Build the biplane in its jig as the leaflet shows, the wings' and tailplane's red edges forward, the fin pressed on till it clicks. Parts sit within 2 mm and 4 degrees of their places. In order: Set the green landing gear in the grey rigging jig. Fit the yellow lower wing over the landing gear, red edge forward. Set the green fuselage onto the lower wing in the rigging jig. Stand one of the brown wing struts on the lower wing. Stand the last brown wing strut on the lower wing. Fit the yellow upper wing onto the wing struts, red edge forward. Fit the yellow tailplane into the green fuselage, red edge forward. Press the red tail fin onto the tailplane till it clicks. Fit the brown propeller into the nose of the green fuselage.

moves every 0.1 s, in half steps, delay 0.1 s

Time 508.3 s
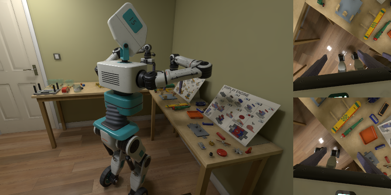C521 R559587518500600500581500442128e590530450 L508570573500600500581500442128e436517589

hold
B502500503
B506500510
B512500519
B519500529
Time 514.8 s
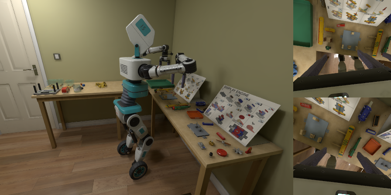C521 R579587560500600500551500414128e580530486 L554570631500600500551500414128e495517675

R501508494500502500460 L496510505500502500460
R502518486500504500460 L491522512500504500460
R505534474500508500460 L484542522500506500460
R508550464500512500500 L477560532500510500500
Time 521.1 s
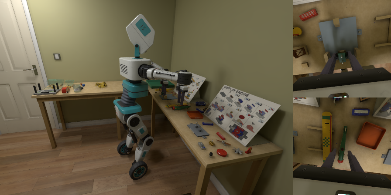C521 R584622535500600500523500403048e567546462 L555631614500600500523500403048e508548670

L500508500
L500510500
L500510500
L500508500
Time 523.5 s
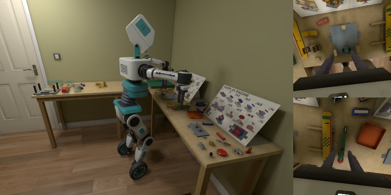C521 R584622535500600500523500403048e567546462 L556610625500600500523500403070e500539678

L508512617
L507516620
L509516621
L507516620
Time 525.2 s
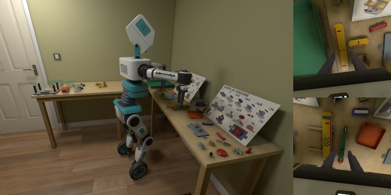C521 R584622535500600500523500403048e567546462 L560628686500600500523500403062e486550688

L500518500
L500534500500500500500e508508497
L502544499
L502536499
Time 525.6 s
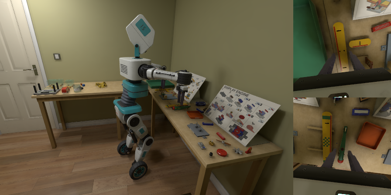C521 R584622535500600500523500403048e567546462 L560635686500600500523500403056e487552687

L500524500
L500510500
hold
L500500500
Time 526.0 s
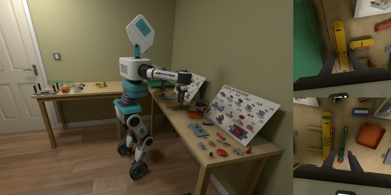C521 R584622535500600500523500403048e567546462 L560638686500600500523500403056e487554687

L500500500500500500477
hold
hold
hold
hold
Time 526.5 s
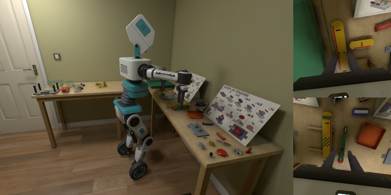C521 R584622535500600500523500403048e567546462 L560638686500600500523500403041e487554687

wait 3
L500488500
L500470500
L501442502
L500418497500498500500
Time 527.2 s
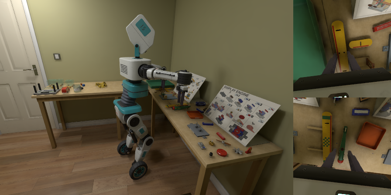C521 R584622535500600500523500403048e567546462 L560629686500600500523500403041e486551688

L498410481500490500500
L498416464500478500500
L496442438500462500500
L494474412498446501500
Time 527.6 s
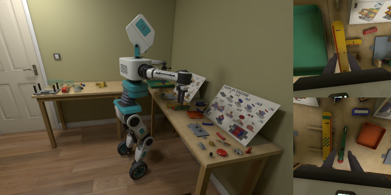C521 R584622535500600500523500403048e567546462 L560614678501600501539500408041e485543688

L495496396498438501500
L494504389498432501500
L495508386498430501500e534492479
L493510388500430500500e535488476
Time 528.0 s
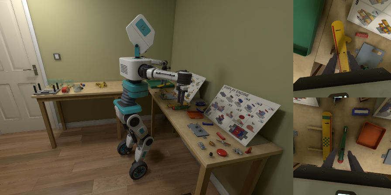C521 R584622535500600500523500403048e567546462 L559614654500600501579501438041e491541685

L493510388500430500500
L493508388497430500500
L493506388497432500500
L494508392499434498500
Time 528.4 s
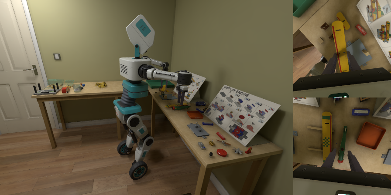C521 R584622535500600500523500403048e567546462 L557616629500600500599500486041e501540677

L495508406499442498500
L495508426500454500500
L498512454498470501500
L500518480497484500500
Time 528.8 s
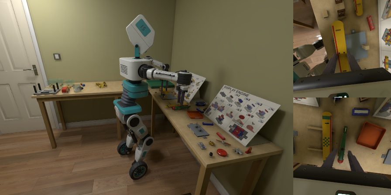C521 R584622535500600500523500403048e567546462 L556618612500600501598500521041e509541669

L501514494
hold
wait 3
L500500500
L500504500
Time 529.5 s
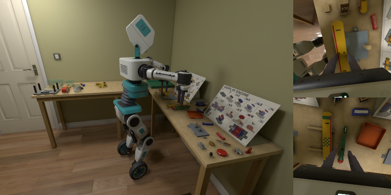C521 R584622535500600500523500403048e567546462 L556620611500600500597500523041e509542669

L500506500
L500508500
L500508500
L500510500
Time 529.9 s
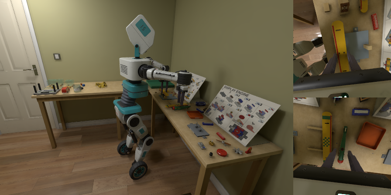C521 R584622535500600500523500403048e567546462 L556622611500600500597500523041e509543669

L500510500
L500510500
L499512498
L499512498
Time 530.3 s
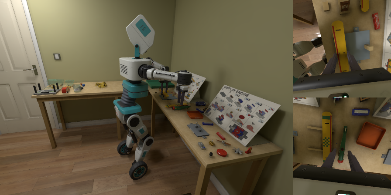C521 R584622535500600500523500403048e567546462 L556625611500600500597500523041e509544669

L500508500
L500506500
L500504500
hold
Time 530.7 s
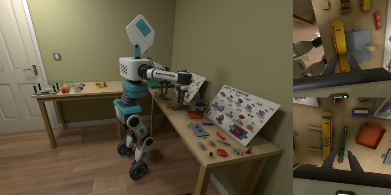C521 R584622535500600500523500403048e567546462 L556626611500600500597500523041e509545669

hold
hold
L500502500501500502515
hold
hold
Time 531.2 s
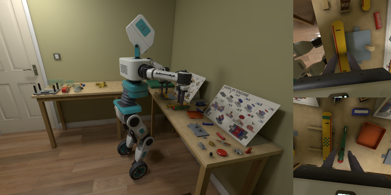C521 R584622535500600500523500403048e567546462 L556626611500600500597500523041e509545668

hold
hold
hold
L500494500
L500484500
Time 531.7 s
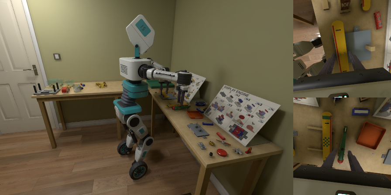C521 R584622535500600500523500403048e567546462 L556626611499600500597501523056e510545668

L500466503499502498500
L499446506500504500500
L499438516500512500500
L498444531500524500500
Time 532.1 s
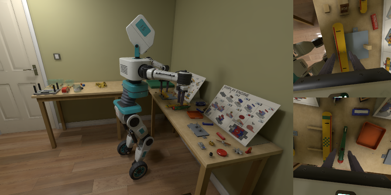C521 R584622535500600500523500403048e567546462 L556617612500600500598500520056e508540670

L497464550500536500474
L495488566500548500500
L494506575501558502500
L493514580501562502500
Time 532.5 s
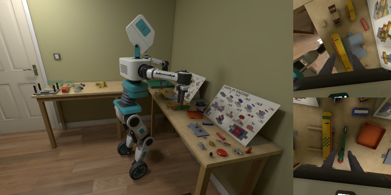C521 R584622535500600500523500403048e567546462 L555611624500600500599500489056e500539678

L494514582500562500500
L494514582500564500500e457506532
L493516583502564499500e460504527
L494516582502564499500
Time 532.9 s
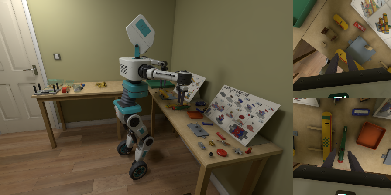C521 R584622535500600500523500403048e567546462 L553614642500600500583500444030e490541685

L494516582501564502500
L494514582501562502500
L494512575500558500500
L494512565500552500500
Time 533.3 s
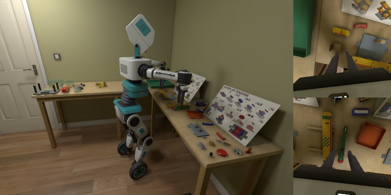C521 R584622535500600500523500403048e567546462 L552617660500600500549500413030e482544690

L496508551502540499500
L498504534502526499500
L500502517500514500500
L500502507
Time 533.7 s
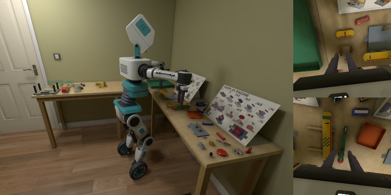C521 R584622535500600500523500403048e567546462 L551619670500600500524500403030e479545691

hold
L499500498503500500500
hold
L500500500500500500500
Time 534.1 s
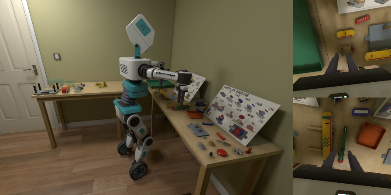C521 R584622535500600500523500403048e567546462 L551619671500600500523500403030e479545691

R500504500
R500514500
R500530500
R500546500
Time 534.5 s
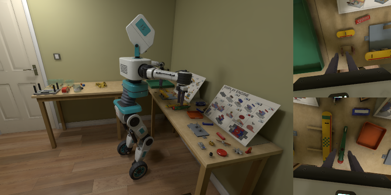C521 R584624535500600500523500403048e567546462 L551619671500600500523500403030e479545691

R500548500
R500536500
R499522498
hold
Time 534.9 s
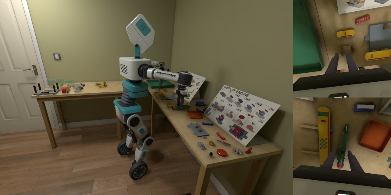C521 R584633535500600500523500403048e568548463 L551619671500600500523500403030e479545691

hold
R500498500502502499469
hold
R500500500500500500500
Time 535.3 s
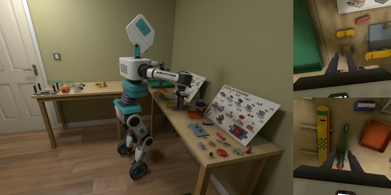C521 R584634534500600500522500403045e568548463 L551619671500600500523500403030e479545691

hold
hold
hold
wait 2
R501488502
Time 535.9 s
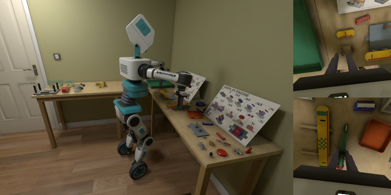C521 R584633534500600500523500403025e568548463 L551619671500600500523500403030e479545691

R501472502
R500446503
R496424508
R492422529
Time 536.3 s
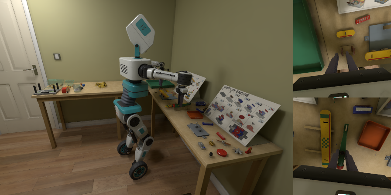C521 R584622535500600501523501403025e567546462 L551619671500600500523500403030e479545691

R484434552
R479460581e553474570
R473486603e563474600
R468500614
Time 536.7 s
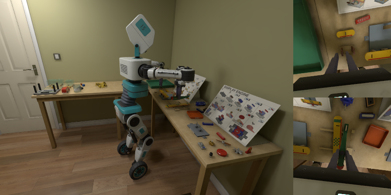C521 R578613555500600499523499403025e578541477 L551619671500600500523500403030e479545691

R468504617
R468504617
R466506618
R467506620e515496624
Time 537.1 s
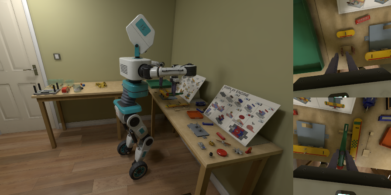C521 R572614578500600499523499403025e587540505 L551619671500600500523500403030e479545691

R469504618e503492623
R469504616
R470504613
R473504598
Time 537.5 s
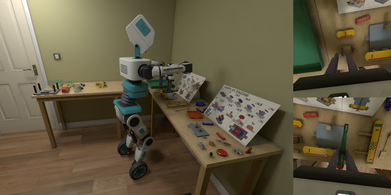C521 R564615606500600499523499403025e586539532 L551619671500600500523500403030e479545691

R481506577
R490512547
R497518522502498499500
hold
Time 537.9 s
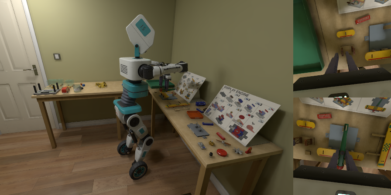C521 R562618615500600500523500403025e583541544 L551619671500600500523500403030e479545691

hold
hold
R500500500
hold
R500500500
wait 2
R500500500
R500504500
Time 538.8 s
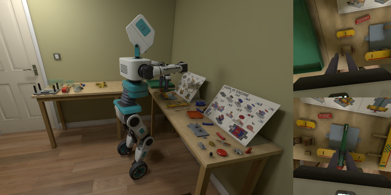C521 R562618615500600500524500403025e583542544 L551619671500600500523500403030e479545691

R500508500500502500500
R500508500
R500508500
R500508500
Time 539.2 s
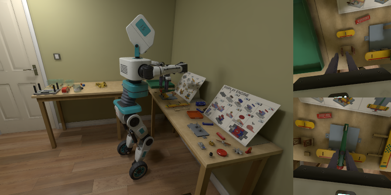C521 R562620615500600500523500403025e583543544 L551619671500600500523500403030e479545691

R500510500
R500512500
R500508500
R500504500
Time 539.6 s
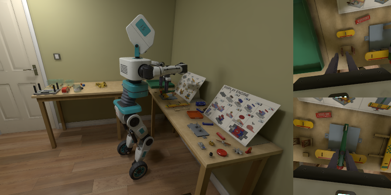C521 R562622615500600500523500403025e583544544 L551619671500600500523500403030e479545691

R500502500
hold
hold
R500502500500500500522
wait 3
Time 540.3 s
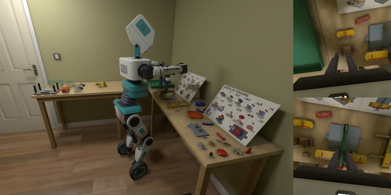C521 R562623615500600500523500403027e583544544 L551619671500600500523500403030e479545691

R500500500
hold
R500494500
R500482500
